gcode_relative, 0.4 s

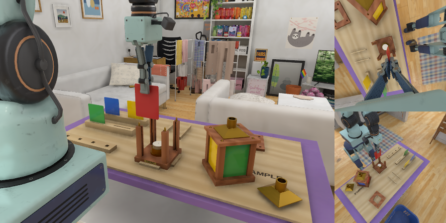R 396 -10 244, 1 1 -100, -100 -1 -1, 2. Base. Camera -166 -337 406, 85 40 -34, 42 -91 0

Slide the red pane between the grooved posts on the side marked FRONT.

G91 G1 X-12.9 Y-19.2 Z-6.7 A0.0 B0.0 C0.0 S0.1
